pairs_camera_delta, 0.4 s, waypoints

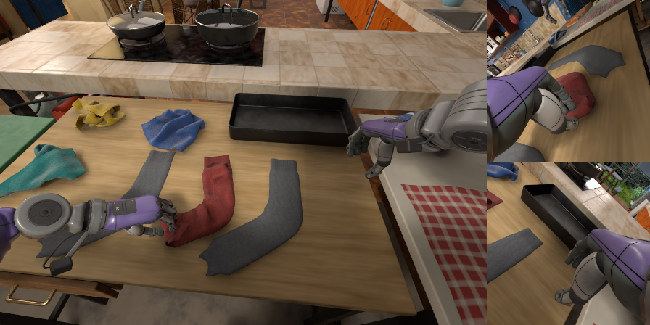R 260 -1 472, 0 66 75, -19 -74 65, 50, tips 15 15 124, 21 79 125, 4 80 125, -13 80 122. L -187 157 509, 25 56 79, -87 49 -7, 13, tips 15 -32 125, 21 -60 126, 4 -60 125, -13 -62 121. Base. Head 0 49. Camera 1305, 0 -66 -75

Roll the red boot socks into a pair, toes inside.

R: position x=+0 y=+0 z=+0 rotation rx=+0.0 ry=+0.1 rz=+0.0 grip=-1 thumb thumb_x=+0 thumb_y=+0 thumb_z=+0 index index_x=+0 index_y=+0 index_z=+0 middle middle_x=+0 middle_y=+0 middle_z=+0 ring ring_x=+0 ring_y=+0 ring_z=+0 | L: position x=+4 y=-1 z=+2 rotation rx=+4.7 ry=+7.0 rz=-6.2 grip=-13 thumb thumb_x=+1 thumb_y=-10 thumb_z=-2 index index_x=+0 index_y=+8 index_z=-2 middle middle_x=+0 middle_y=+6 middle_z=-1 ring ring_x=+0 ring_y=+12 ring_z=+0 | base forward=+0 left=+0 turn_left=+0.0 | head pan=+0.1 tilt=+0.0
